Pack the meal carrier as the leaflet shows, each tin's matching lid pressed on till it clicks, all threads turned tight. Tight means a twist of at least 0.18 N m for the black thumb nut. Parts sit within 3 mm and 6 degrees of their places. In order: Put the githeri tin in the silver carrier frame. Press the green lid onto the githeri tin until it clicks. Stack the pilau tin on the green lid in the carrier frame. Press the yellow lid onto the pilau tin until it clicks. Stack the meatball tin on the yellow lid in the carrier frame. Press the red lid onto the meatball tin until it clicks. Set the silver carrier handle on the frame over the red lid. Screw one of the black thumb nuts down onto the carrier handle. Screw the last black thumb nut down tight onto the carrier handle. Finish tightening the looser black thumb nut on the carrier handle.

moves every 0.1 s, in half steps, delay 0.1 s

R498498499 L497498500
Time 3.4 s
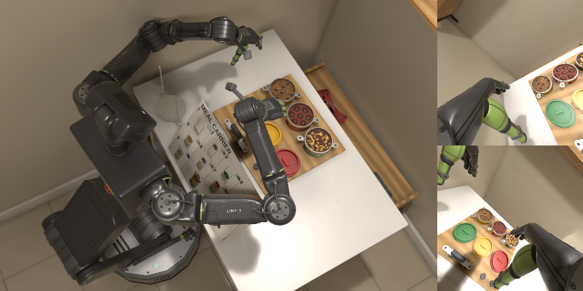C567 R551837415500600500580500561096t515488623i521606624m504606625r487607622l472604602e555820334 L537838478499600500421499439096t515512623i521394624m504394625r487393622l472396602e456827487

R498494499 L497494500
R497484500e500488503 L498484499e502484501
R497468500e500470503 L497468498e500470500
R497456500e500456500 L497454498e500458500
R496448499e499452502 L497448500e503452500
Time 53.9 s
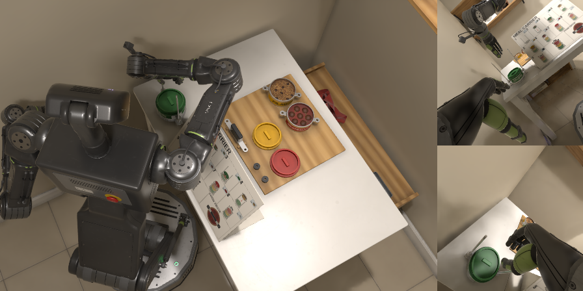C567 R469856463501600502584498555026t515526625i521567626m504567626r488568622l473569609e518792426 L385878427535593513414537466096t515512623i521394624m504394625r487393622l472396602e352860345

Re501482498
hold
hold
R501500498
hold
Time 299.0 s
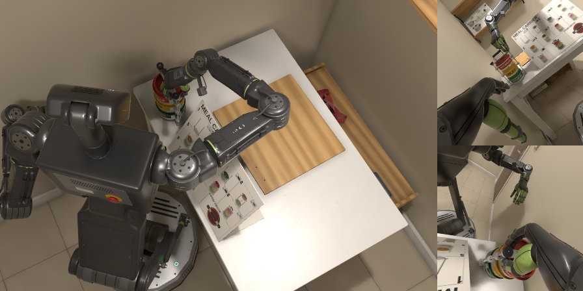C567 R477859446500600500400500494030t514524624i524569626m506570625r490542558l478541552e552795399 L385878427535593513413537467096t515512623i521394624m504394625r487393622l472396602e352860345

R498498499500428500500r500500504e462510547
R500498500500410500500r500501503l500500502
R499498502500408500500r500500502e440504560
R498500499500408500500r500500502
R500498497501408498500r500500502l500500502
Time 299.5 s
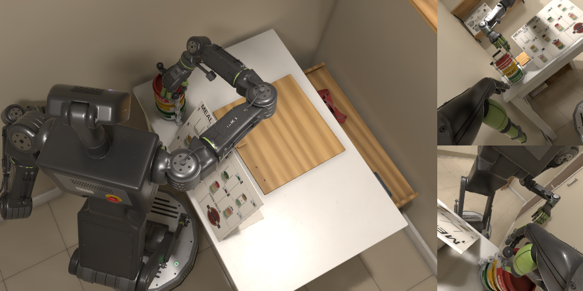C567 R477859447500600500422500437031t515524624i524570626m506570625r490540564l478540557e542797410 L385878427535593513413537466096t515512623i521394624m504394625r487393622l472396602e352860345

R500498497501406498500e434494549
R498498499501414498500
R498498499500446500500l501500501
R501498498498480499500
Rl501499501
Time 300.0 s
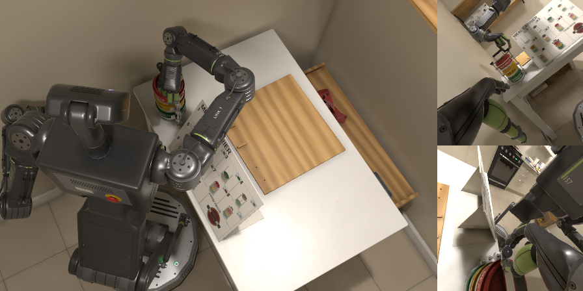C567 R476858447499600500486500401031t515524624i524570626m506570625r490540566l478540559e527797421 L385878428535593513414537466096t515512623i521394624m504394625r487393622l472396602e352860345

R502500497501500498500
hold
hold
Rt500504500i500494500m500495500
R501496498
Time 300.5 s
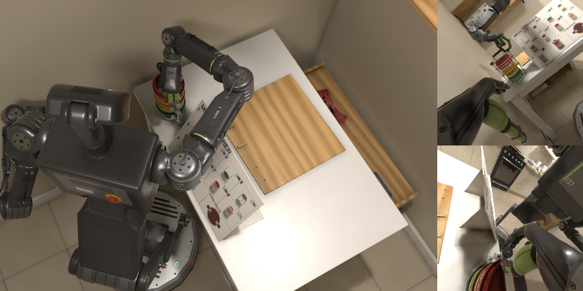C567 R476859447500600500487500401031t515524624i524570626m506570625r490540566l479539560e527797421 L385878427535593513414537466096t515512623i521394624m504394625r487393622l472396602e352860345

Rt500504500i500494500m500495500
Rt500504500i500495500m500495500
Ri500498499
Rt500501500i499497499m500498499
Rt500506498i499495498m500497498r500500499l500500498
Rt501512497i499492498m500494497r500500497l500500497
Rt501514496i499491498m500493497l501500497
Rr500500497l501501497
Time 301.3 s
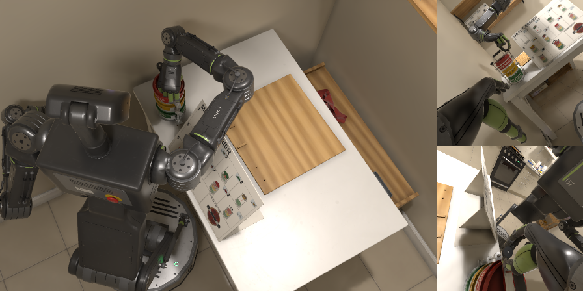C567 R476858447500600500487500401020t515529624i524563625m506564625r490540565l479539558e527797421 L385878427535593513414537467096t515512623i521394624m504394625r487393622l472396602e352860345

Rt501511497i498493498r500500497
Rt500508498i499494498m499495498l500500498
R501498498500506500500r500500497l500500498
R501498498500538500500l500500498e526496484
R502498497502572501500t501509498r500500497l500501498
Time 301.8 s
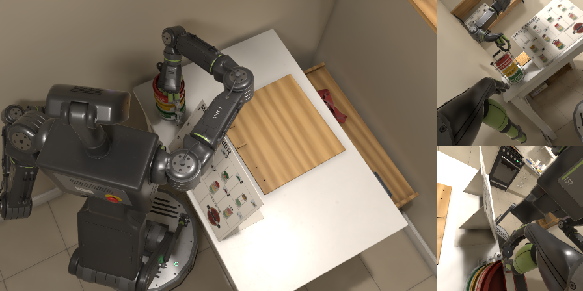C567 R476858447501600500482500402019t515529624i524563626m506564625r490540560l479539554e527797421 L385878427535593513414537466096t515512623i521394624m504394625r487393622l472396602e352860345

R502498497502586501500
R502498497500590500500t503511497i498493498m500494498r500501498l500501498e565500450
R501498498499592502500t503512497m500493498 Le501494498
R501498498499592502500t504513497i498492498
R502498497500590500500r499501499l500501499
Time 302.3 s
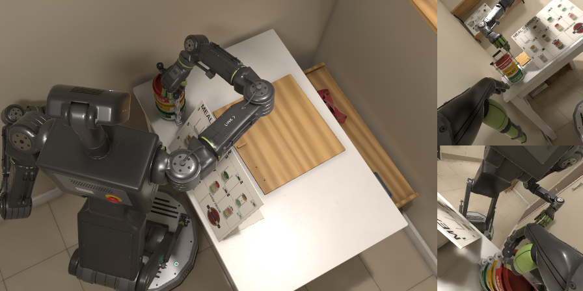C567 R477858447501600500416500445018t514529624i524562626m506563625r491541557l479541552e542797411 L385878427535593513414537467096t515512623i521394624m504394625r487393622l472396602e352861345

R502498497500586500500m500493497
R502498497502554501500r499501499
R501498498500520503500
R501498498
R501498498500500500500
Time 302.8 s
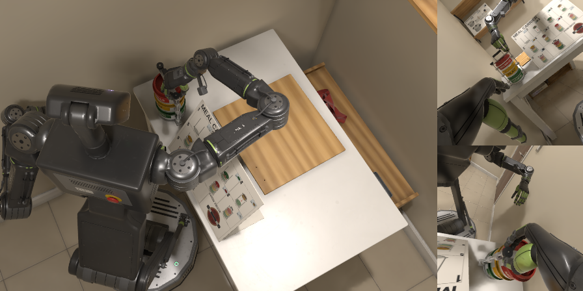C567 R477858446500600500400500491018t514530624i524563626m506563625r490542556l478542551e551795400 L385878427535593513414537466096t515512623i521394624m504394625r487393622l472396602e352860345

Rt502509497i499493498m500494498r500501500
Rt501503499i500498499m500498499
Rt500499500i500501500m500501500r500499500
Rt500497500i500503500m500503500r500499500
Rt500495500i499505500m500505500
Rt500494500i499508499m500506499r500500503l500499504
Rt501497500i499506499r500499504l500499503
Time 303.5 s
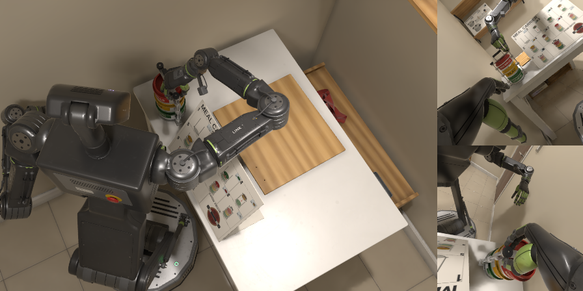C567 R477858446500600500400500491025t514527624i524566626m506567626r490541556l478542551e551795399 L385878427535593513413537467096t515512623i521394624m504394625r487393622l472396602e352860345

Ri500502500m500502500r500499507l501498506
R500498497500494500500l500499503
R500498497500462500500m500499500r500500504l500500503e481500526
R500498500500430500500m500499500r500500502l500500502
R499498502501414498500r500500502
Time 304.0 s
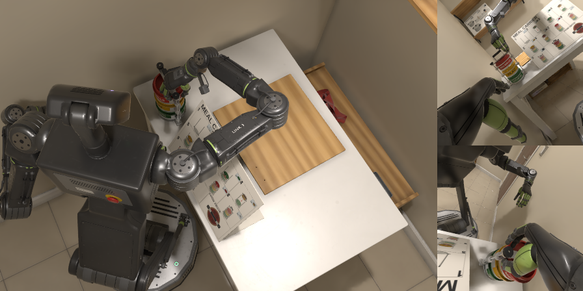C567 R477858446500600500402500479032t515524624i524570626m506571625r490540564l478540557e550796402 L386878427535593513413537467096t515512623i521394624m504394625r487393622l472396602e352861345

R497498500500408500500e442504557
R498500499500408500500l501500501
R498498499501410498500
R500500497501410498500e435496547
R500498497500416500500 Le500498500
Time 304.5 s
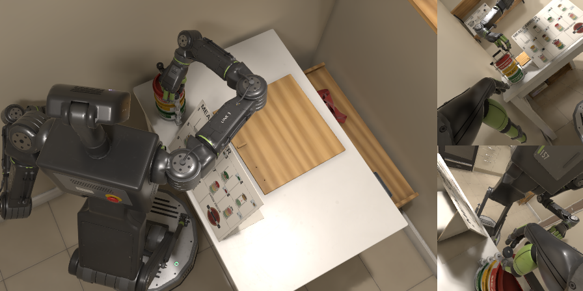C567 R477859447500600500449500414031t515524624i524570626m506570625r490540566l479540559e535798416 L385878428535593513413537466096t515512623i521394624m504394625r487393622l472396602e352861345

R501498498500448500500l500499501
R500500497500480497500
R501496498501496498500
hold
hold
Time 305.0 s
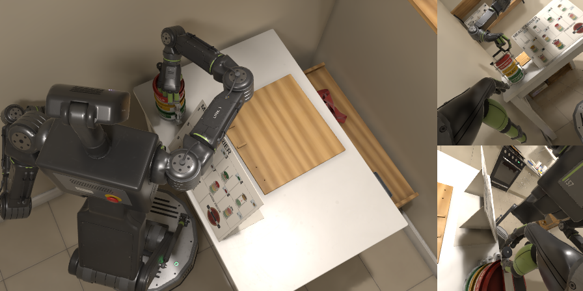C567 R476858447500600500488500401031t515524624i524570626m506570625r490540566l479539560e527797421 L385878427535593513414537467096t515512623i521394624m504394625r487393622l472396602e352860345

Rt500505500i500494500m500495500
Rt500509500
Rt500504500i500494500m500495500
Rt500503500i500495500m500495500
Rt500501500i500498500m500499500
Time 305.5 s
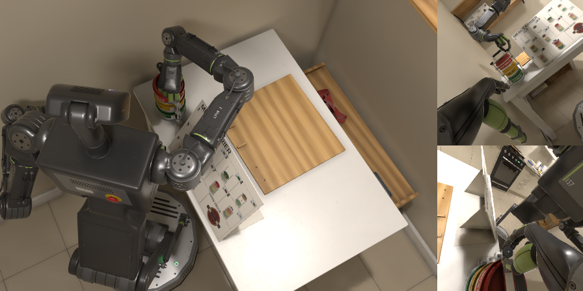C567 R477859447500600500487500401022t515528624i524565626m506565625r490540566l479539560e527797421 L385878428535593513414537466096t515512623i521394624m504394625r487393622l472396602e352860345

Rt500507499i499496499m500498499r500500499l500501499
Rt501513497i499495498m500496498r500500497l501500497
Rt501515496i499494498m500495498
Rt502515496i499492498m500493498r500500497l501501497
Rr500500497l501501497
hold
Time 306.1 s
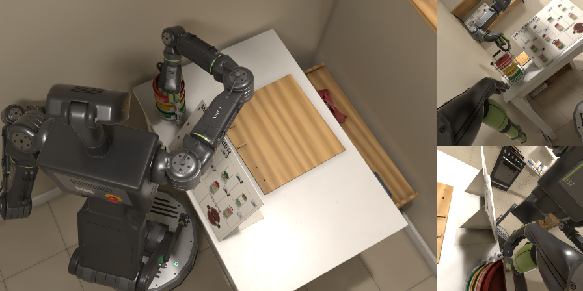C567 R477859447500600500487500401018t515530624i524563626m506564625r490540562l479539556e527797421 L385878428535593513414537466096t515512623i521394624m504394625r487393622l472396602e352860345

Rr500500497l500500498
R501498498500506500500
R501498498500538500500r500501497l500500498e521496488
R502498497500570500500
R502498497500586500500
